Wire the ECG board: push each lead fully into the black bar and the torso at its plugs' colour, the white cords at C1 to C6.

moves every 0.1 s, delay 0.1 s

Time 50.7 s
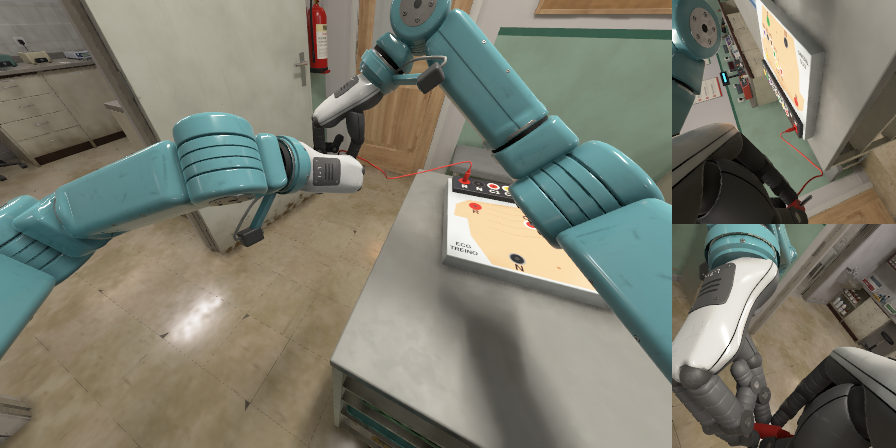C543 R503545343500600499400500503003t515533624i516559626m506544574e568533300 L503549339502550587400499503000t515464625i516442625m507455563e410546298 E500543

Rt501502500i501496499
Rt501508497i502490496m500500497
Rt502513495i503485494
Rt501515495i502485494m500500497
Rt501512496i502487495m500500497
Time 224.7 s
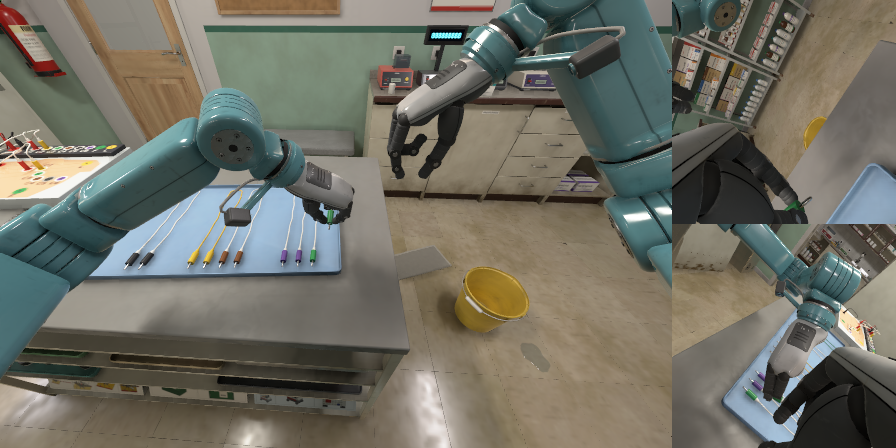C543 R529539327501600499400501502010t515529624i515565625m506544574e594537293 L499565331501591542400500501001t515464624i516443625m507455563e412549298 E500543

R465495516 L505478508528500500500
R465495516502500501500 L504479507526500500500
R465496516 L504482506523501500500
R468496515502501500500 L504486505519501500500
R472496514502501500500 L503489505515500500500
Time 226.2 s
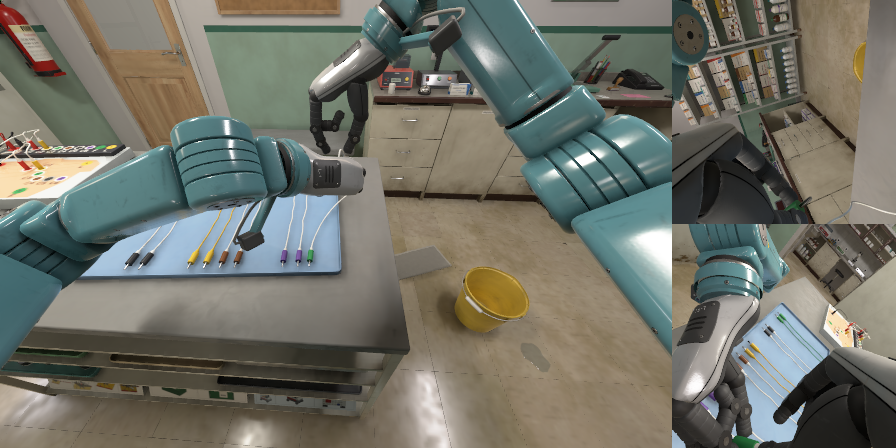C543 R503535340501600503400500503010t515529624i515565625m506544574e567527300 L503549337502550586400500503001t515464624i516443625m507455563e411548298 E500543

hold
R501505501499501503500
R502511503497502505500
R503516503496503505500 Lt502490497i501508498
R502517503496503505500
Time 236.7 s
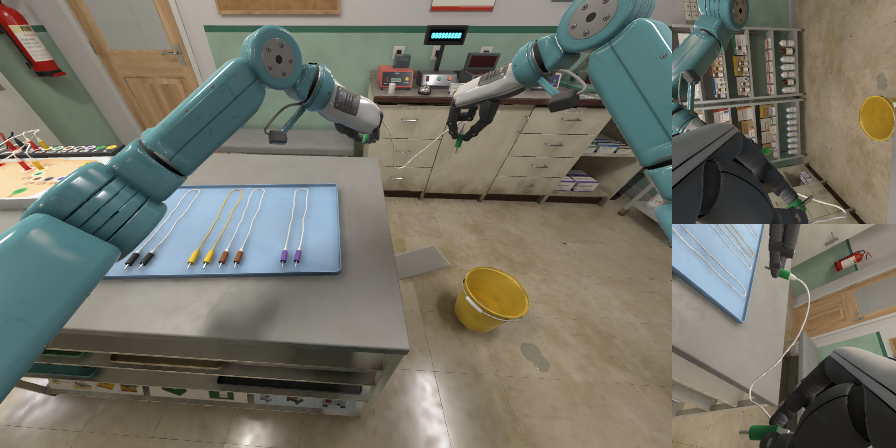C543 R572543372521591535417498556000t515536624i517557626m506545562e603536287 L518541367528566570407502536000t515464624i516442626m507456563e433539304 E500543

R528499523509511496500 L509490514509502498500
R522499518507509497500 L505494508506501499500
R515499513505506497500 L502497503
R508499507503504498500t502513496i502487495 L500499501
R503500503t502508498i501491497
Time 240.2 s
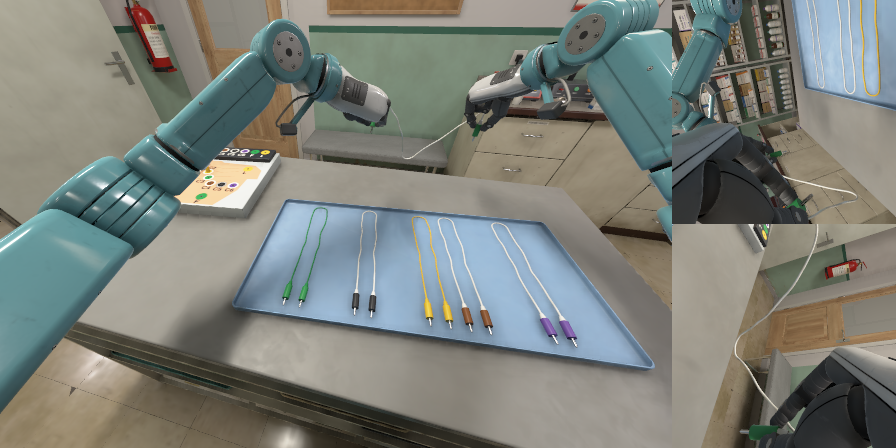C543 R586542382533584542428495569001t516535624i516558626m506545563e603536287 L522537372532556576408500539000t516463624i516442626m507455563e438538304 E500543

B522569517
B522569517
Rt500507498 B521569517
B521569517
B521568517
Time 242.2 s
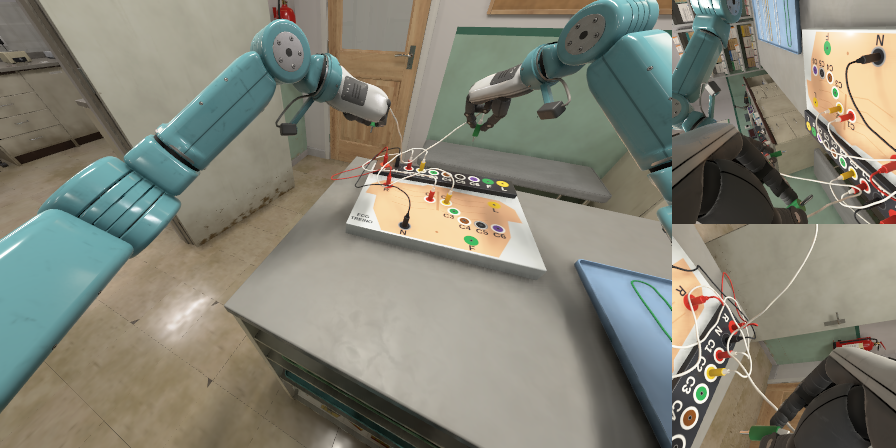C543 R586542382534584542428495569001t515535624i516558626m506545563e605536286 L522537372532556576408500539000t515463624i516442626m507455563e440538304 E500543

B506518504
B504514503
B503510503
B502505502
hold
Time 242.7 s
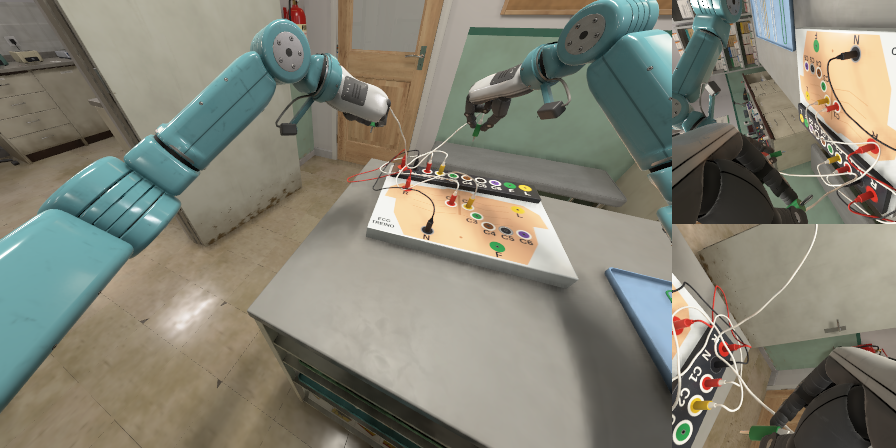C543 R586542382534584542428495569001t515535624i516558626m506545563e604536287 L522537372532556576408500539000t515463624i516442626m507455563e438538304 E500543

hold
hold
hold
hold
hold
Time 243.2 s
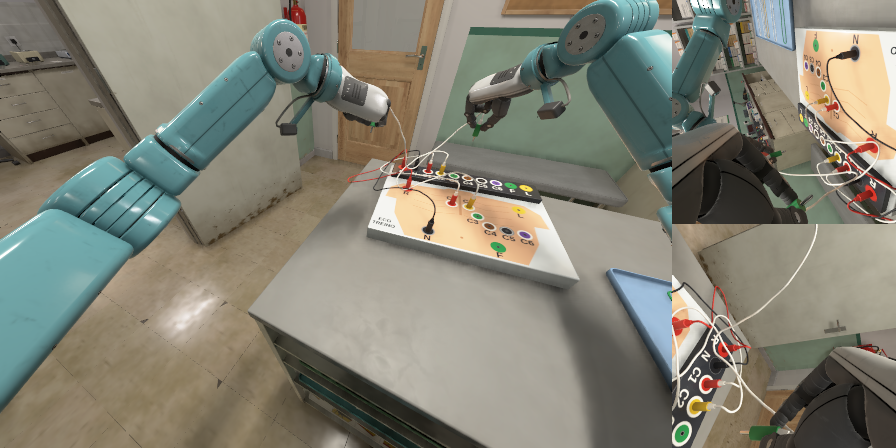C543 R586542382533584542428495569001t515535624i516558626m506545563e603536287 L522537372532556576408500539000t515463624i516442626m507455563e438538304 E500543

R502507503 L504504501
R503515507 L509510501
R505524511501499501500 L515517502500499500500
R507531514 L518520503
R506537514502499500500 L518520503
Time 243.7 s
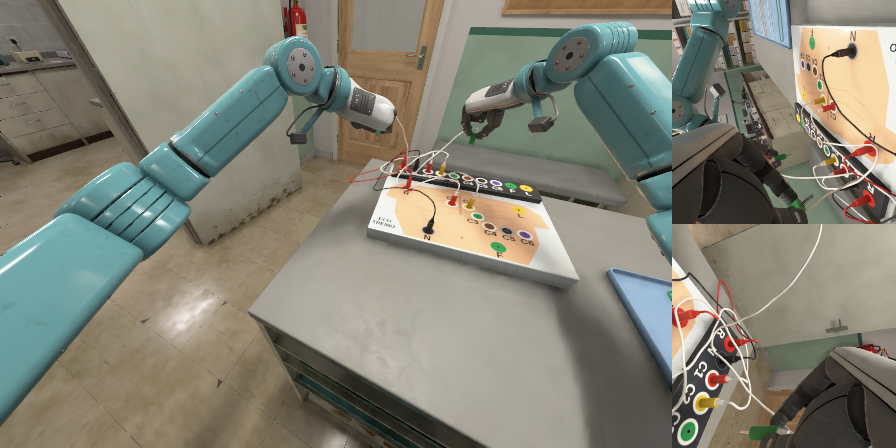C543 R587549385532584543427494568001t515535624i516558626m506545563e603538287 L527542373532556577407500538000t515463624i516442626m507455563e440539304 E500543

R503540511 L516518503
R500536507 L512513502
R498528504 L508508501500499500500
R498518502 L503504500
R499511501
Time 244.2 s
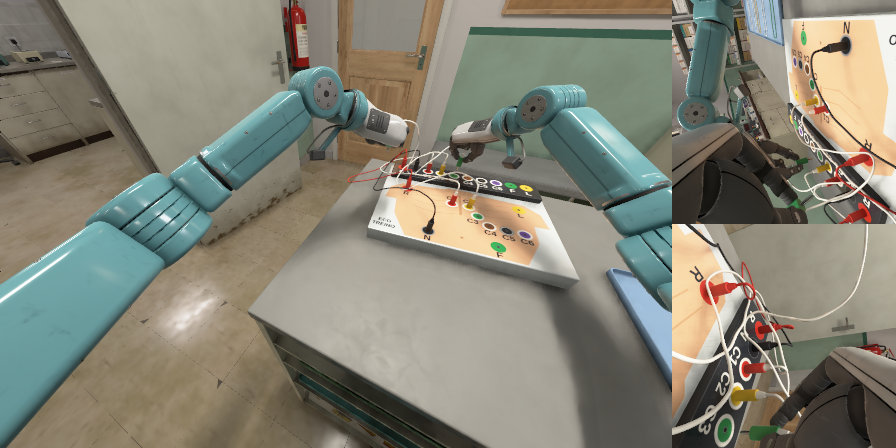C543 R588566390532584544427493568001t515535624i516558626m506545563e602547287 L533549374531556577407500537000t515463624i516442626m507455563e446543304 E500543

hold
R500502500
hold
hold
hold
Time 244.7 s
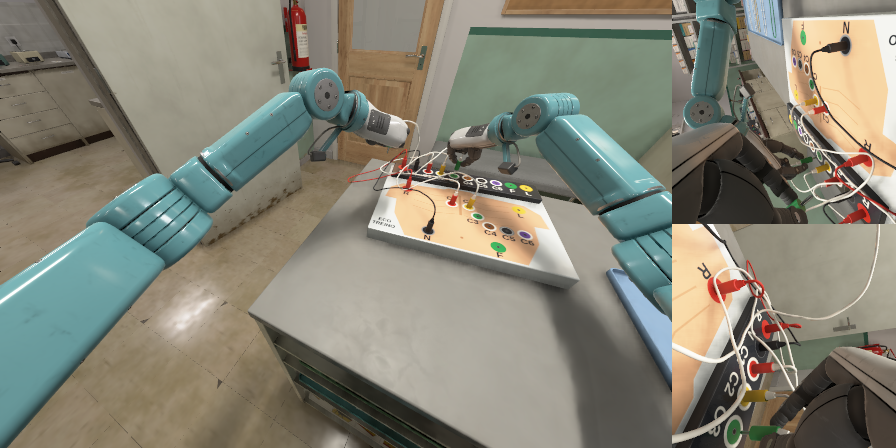C543 R588569390532584544427493568001t515535624i516558626m506545563e602549287 L533549374531556577407500537000t515463624i516442626m507455563e446543304 E500543

R500501499499500501500
R500503499498500502500
R500504499
R500504500
R500503500499500500500
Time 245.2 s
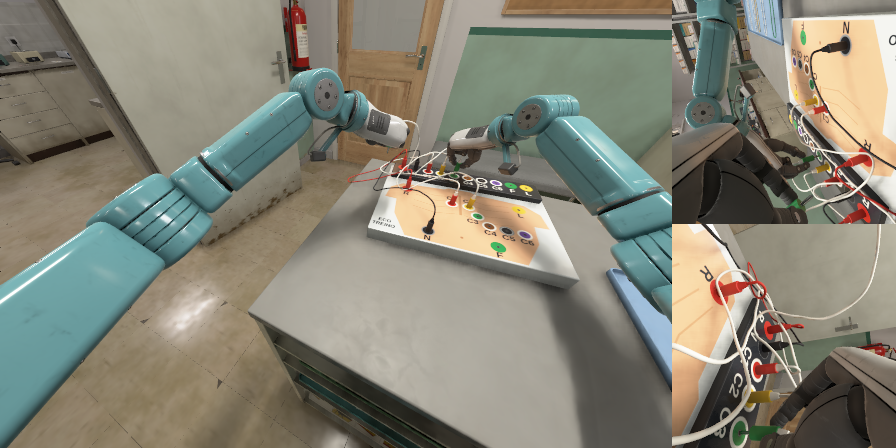C543 R588570390531585543427493568001t515535624i516558626m506545563e602549287 L533549374531556577407500537000t515463624i516442626m507455563e446543304 E500543

R500503500
hold
L501500500
hold
hold
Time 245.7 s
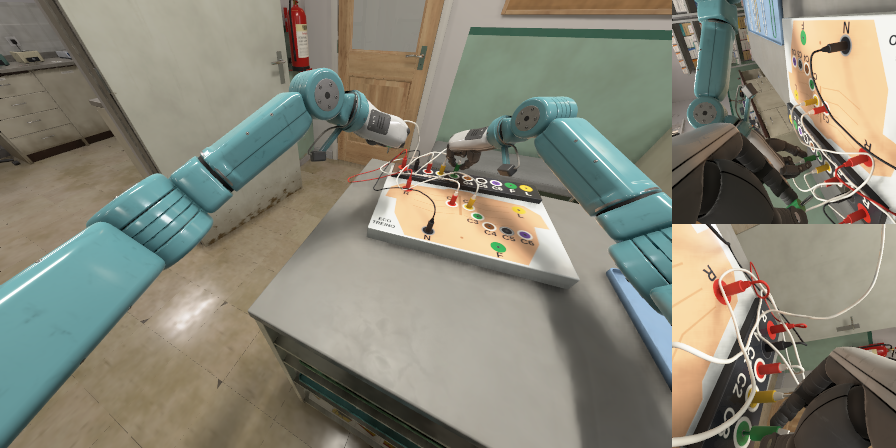C543 R588571390531585542427493568001t515535624i516558626m506545563e601549287 L533549374531556577407500537000t515463624i516442626m507455563e447543304 E500543

R500501500
hold
hold
hold
R500501500501500500500
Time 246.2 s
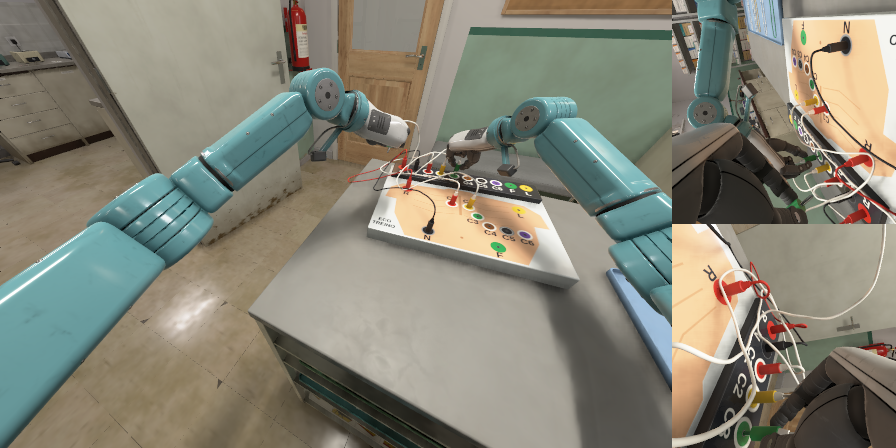C543 R588571390531585542427493568001t515535624i516558626m506545563e601549287 L533549374531556577407500537000t515463624i516442626m507455563e447543304 E500543

hold
Rt501508498i502491497
Rt501509497i502490496
hold
Rt501510497
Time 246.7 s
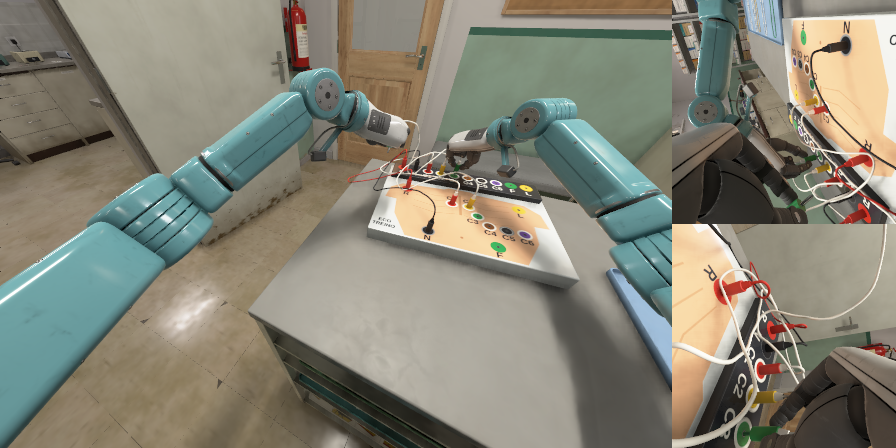C543 R588571390531585543427493568001t515535624i516557626m506545563e602550287 L533549374531556577407500537000t515463624i516442626m507455563e447543304 E500543

Rt501507498i500493498
R500501500499500499500
hold
Ri501493498
Rt502508498i501492498
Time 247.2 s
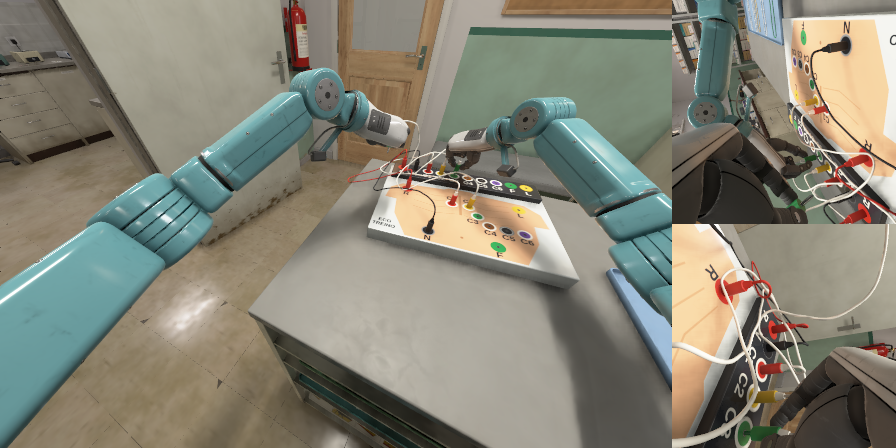C543 R588571389532585542427494568001t514535624i516557626m506545563e602549287 L533549374531556577407500537000t515463624i516442626m507455563e447543304 E500543

Rt502510497i502490497
Rt502511497i502489496
Rt502514496i502487495m500500499
R501502501t502515495i502486494
Rt503516494i503485494
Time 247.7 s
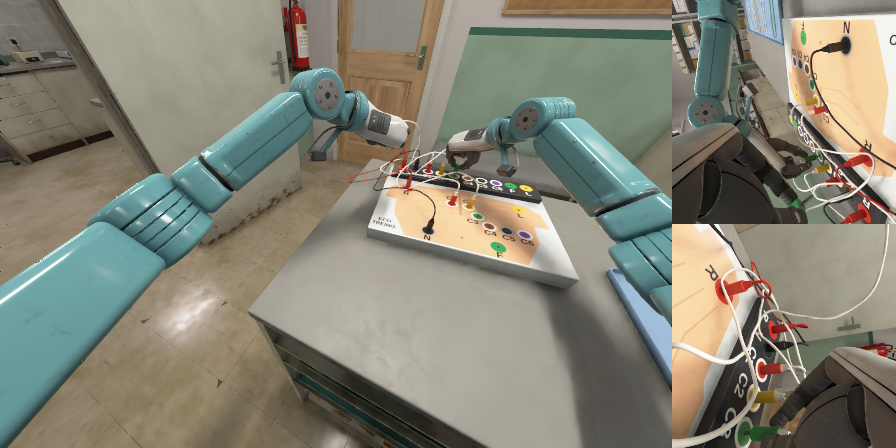C543 R588571389532585542427494568001t514535624i516557625m506545563e601549287 L533549374531556577407500537000t515463624i516442626m507455563e447543304 E500543

R500502500
hold
hold
hold
hold
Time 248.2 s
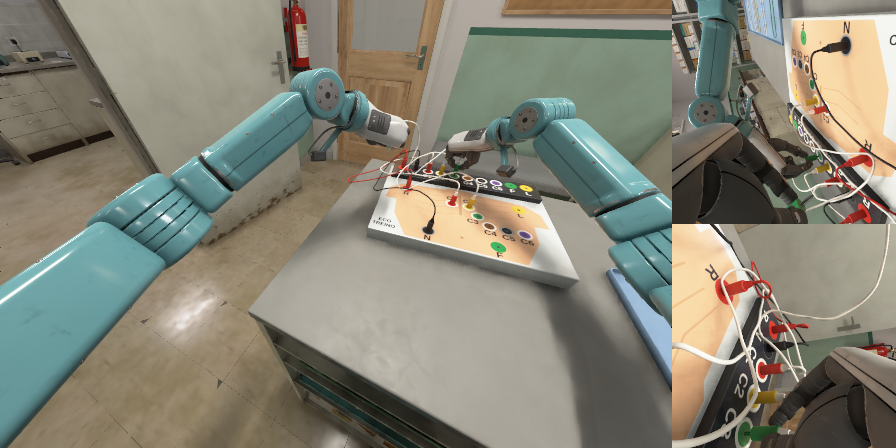C543 R588572390532585542427494568000t515536624i517557625m506545563e601549287 L533549374531556577407500537000t515463624i516442626m507455563e447543304 E500543

R501502500
R501504500
R501506500
R501507500
hold
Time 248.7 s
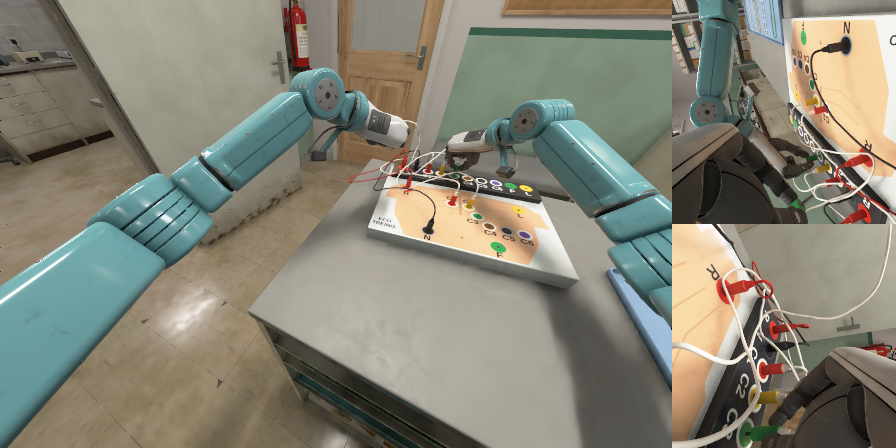C543 R588572390531585542427493568000t514536624i517557625m506545563e602550287 L533549374531556577407500537000t515463624i516442626m507455563e447543304 E500543

Rt504515495i501485494
hold
hold
hold
R501503500
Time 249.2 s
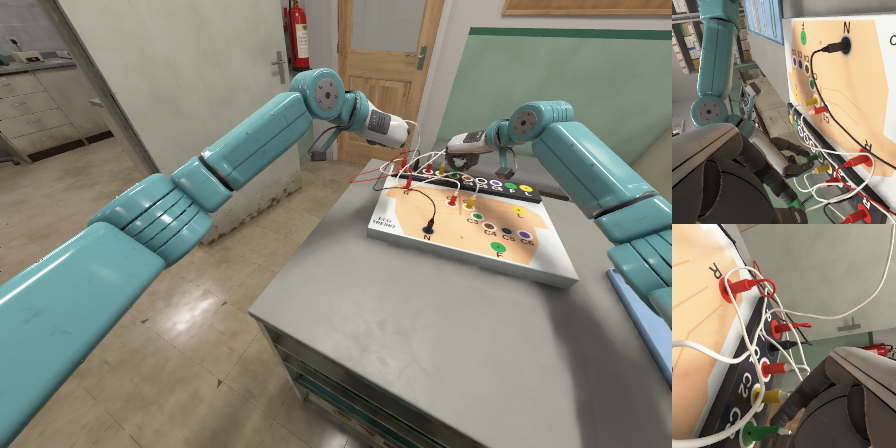C543 R588573390532585542427494568000t515536624i516557625m506545562e602550287 L533549374531556577407500537000t515463624i516442626m507455563e447543304 E500543

R501502500t502508498i501493498
R500500500t499500500i500499500 Lt500490497
R500498501498501501500t500499500i500501500
R501494502495500501500t500499500i500501500
R502492503493500502500t501498500i500502500
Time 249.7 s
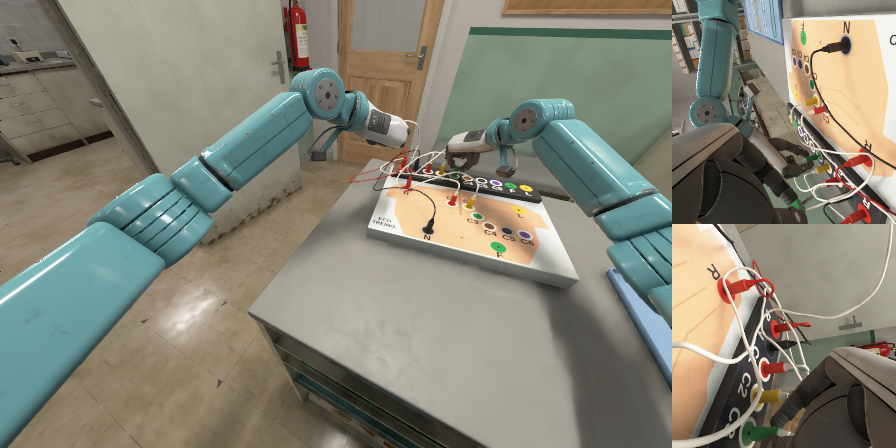C543 R588572390531586540427495568003t514533624i516558626m506545562e601549287 L533549374531556577407500537000t515463624i516442626m507455563e447543304 E500543

R501492503492500502500
R500494502493500501500i500502499
Rm500499504
R500500500499500500500i499502500
Rm500499508
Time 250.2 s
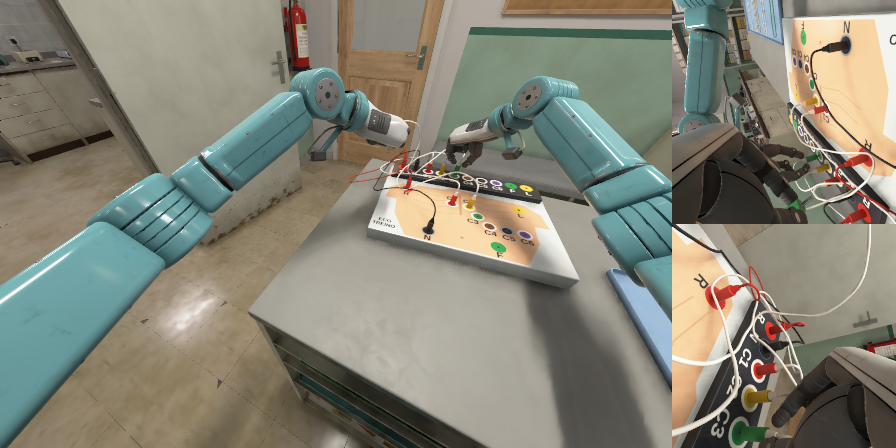C543 R588569390529591531427500568005t515532624i516560625m506545563e594542292 L533549374531556577407500537000t515463624i516442626m507455563e447543304 E500543

Rt500505500i500497500m500500509
Ri500495500
Rt500505500
Rt500505500i500496500
Rt500504500i501495500
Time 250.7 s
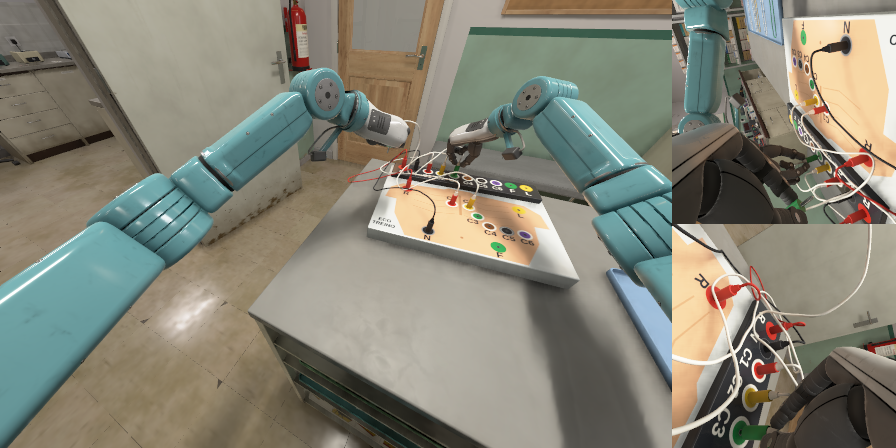C543 R588570390529591531427500568000t515537624i516558626m506544574e594542292 L533549374531556577407500537000t515463624i516442626m507455563e447543304 E500543

Rt500501500i500498500
Rt501504498i501495498m500500499
Rt501508497i501492497m500500497
Rt501511496i502490496
Rm500500497
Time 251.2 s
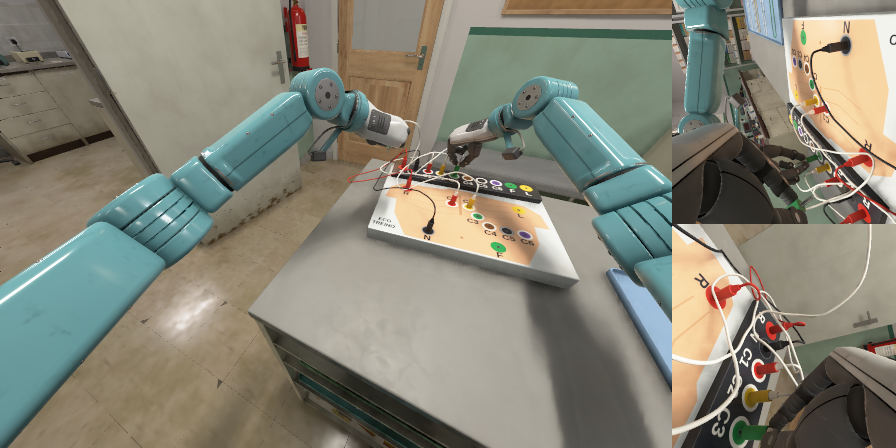C543 R588570390529591531427500568000t515538624i516556625m507544572e594542292 L533549374531556577407500537000t515463624i516442626m507455563e447543304 E500543

R500501500i502490496m500500497
R501504499m500500497
R501507499m500500497
R501510499
R501512499m500500497
